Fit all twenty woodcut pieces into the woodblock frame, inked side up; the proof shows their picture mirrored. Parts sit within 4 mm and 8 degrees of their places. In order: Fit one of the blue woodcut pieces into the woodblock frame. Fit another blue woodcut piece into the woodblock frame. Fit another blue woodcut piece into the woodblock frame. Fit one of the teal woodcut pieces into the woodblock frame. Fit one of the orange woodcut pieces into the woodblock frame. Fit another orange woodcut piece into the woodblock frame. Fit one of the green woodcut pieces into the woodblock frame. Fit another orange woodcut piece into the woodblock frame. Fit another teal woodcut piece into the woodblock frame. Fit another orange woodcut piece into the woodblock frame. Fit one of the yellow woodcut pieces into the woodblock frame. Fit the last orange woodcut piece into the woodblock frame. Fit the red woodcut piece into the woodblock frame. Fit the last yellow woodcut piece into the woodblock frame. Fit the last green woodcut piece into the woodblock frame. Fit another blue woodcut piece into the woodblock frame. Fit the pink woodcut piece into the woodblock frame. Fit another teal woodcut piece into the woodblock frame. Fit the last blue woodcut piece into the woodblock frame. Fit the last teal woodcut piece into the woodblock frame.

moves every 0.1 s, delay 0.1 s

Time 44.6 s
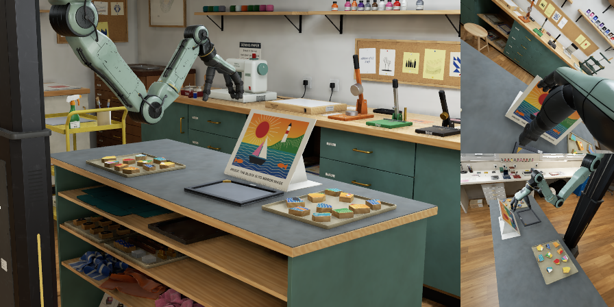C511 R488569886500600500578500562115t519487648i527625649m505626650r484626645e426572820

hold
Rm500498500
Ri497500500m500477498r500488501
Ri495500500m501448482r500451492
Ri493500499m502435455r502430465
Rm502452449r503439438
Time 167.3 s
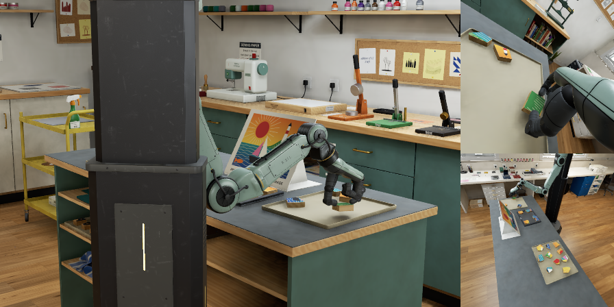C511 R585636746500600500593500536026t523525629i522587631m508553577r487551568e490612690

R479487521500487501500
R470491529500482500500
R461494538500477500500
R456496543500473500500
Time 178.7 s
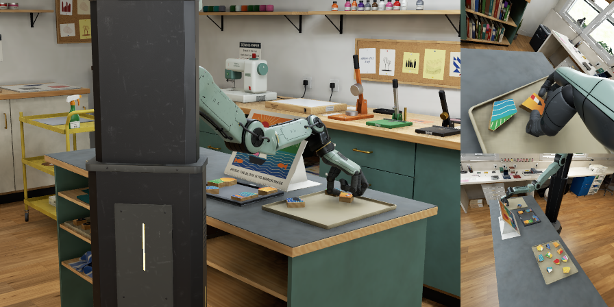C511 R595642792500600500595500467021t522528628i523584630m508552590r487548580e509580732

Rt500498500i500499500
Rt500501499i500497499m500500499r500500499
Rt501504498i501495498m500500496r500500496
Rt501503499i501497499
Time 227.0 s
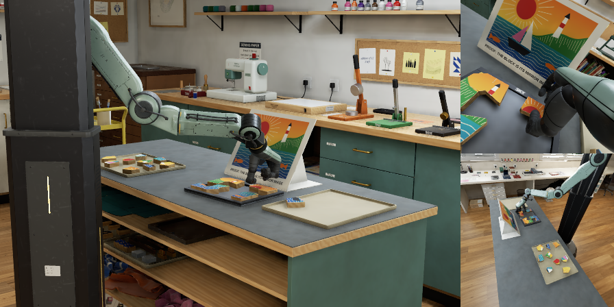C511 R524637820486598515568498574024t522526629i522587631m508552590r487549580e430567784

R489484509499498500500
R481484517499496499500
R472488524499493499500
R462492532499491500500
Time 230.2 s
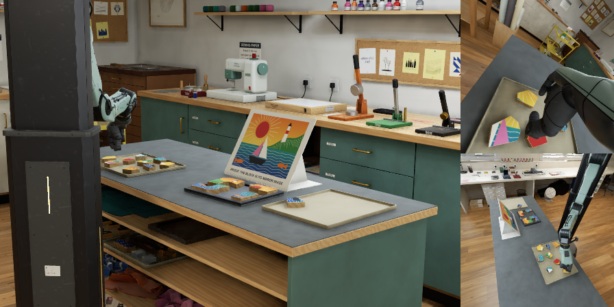C511 R375633942500600499459501591028t522524629i522589631m508552590r487549580e380572831

R491510509502498500500
R497505504501499500500
hold
hold
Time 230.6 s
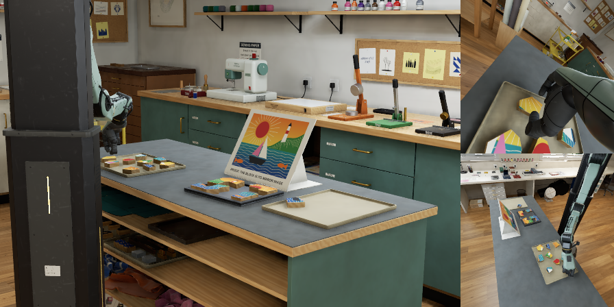C511 R371637946500600500456501590028t522524629i522589631m508552590r487549580e379569836

hold
R500500500
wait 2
R500505500
R499509500
R499510500
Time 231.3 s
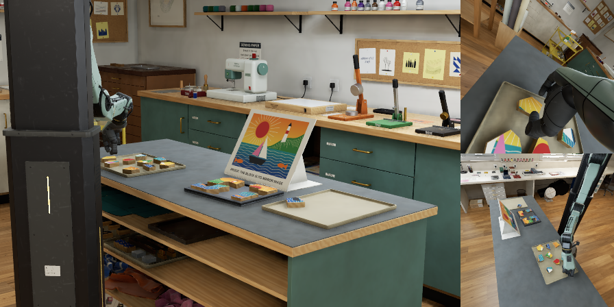C511 R371638946500600500457500590028t522524629i522589631m508552590r487549580e379569836

R500509500
R500507500
R500504499
R500502500
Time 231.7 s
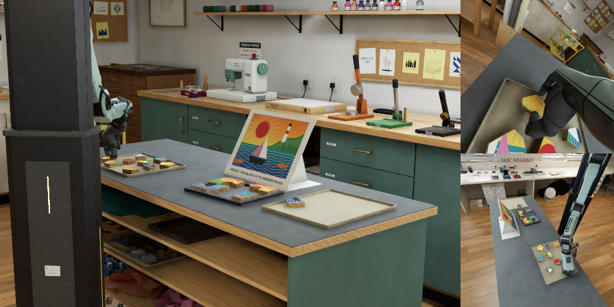C511 R371642946500600500457500590028t522524629i522589631m508552590r487549580e379569837

hold
R500500500
hold
Rt500502500i500498500
Rt500505500i500494500
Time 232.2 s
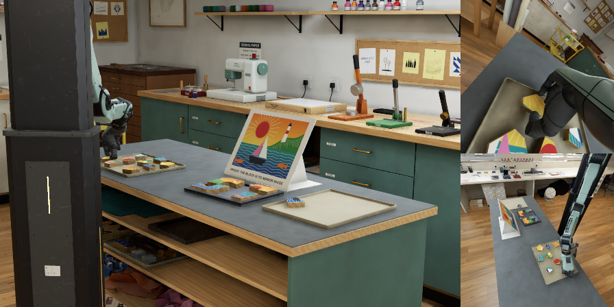C511 R371642946500600500457500590028t522524629i522589631m508552590r487549580e379569837

Rt500505500
Rt500505500i501494500
Rt500500499i500499500
Rt500501499i500497499m500500499r500500499
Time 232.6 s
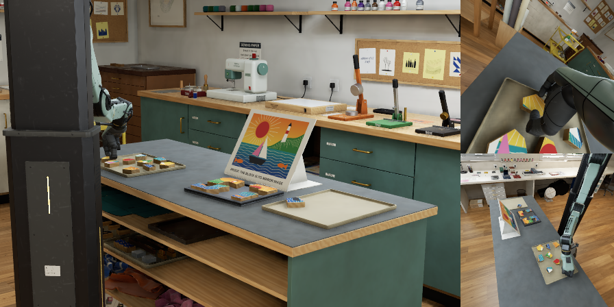C511 R371642946500600500457500590021t522527629i522583631m508552590r487549580e379569837

Rt501504498i501494497m500500496r500500496
Rt501507498i501493497
Rm500500496r500500496
Rt500508497i501491497m500500496r500500497
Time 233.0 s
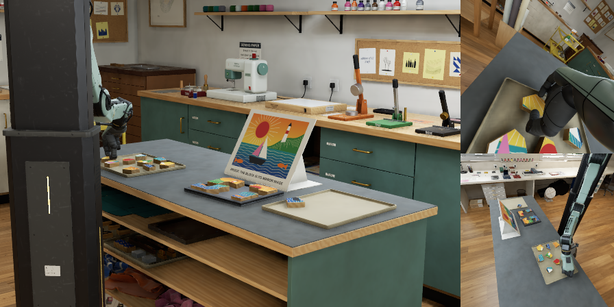C511 R371642946500600500457500590021t523527629i523583631m508553586r487549576e379569837

Rm500500496r500500497
R500500500m500500496r500500497
Rt500507498m500500496r500501497
hold
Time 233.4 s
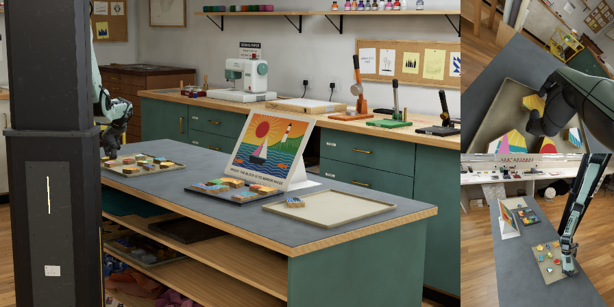C511 R371642946500600500457500590021t523528629i523583631m508553581r487549572e379569837

R500497500m500500497r500501497
R500492500m500501497r500501497
R500487500
R501483499
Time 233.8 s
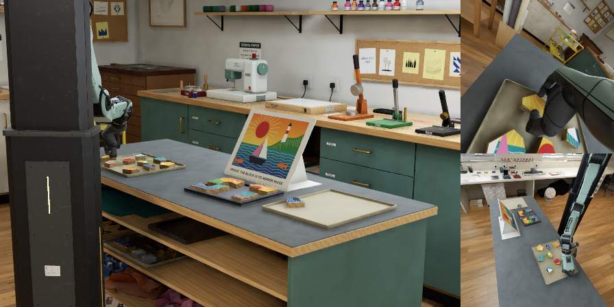C511 R371640946500600500457500590021t523527629i523583631m508553577r487550569e379569836

R504481496t500508497m500501499r499501499
R509482492500502500500
R517486484500504500500
R525490475500505500500
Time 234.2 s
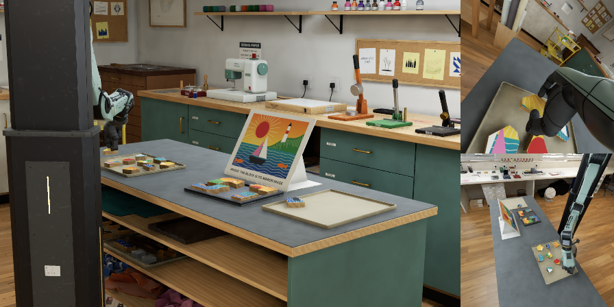C511 R374632943500600501459500591022t523527629i523583631m508554576r486551568e379571833

R535493465499507501500
R543496458499509500500
R546499455499510500500
R546501454499510500500
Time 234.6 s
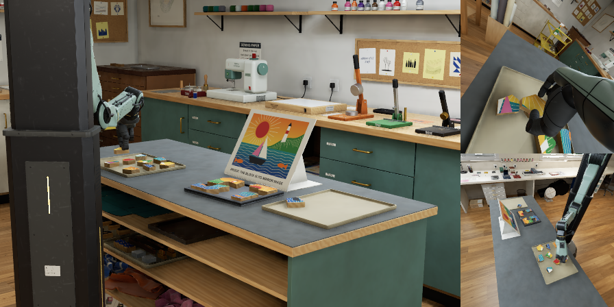C511 R390629927500600501470499595022t523527629i523583631m508554576r486551567e381578819

R546501455499510500500
R546501455499510500500
R546501455499510499500
R546501455499510499500
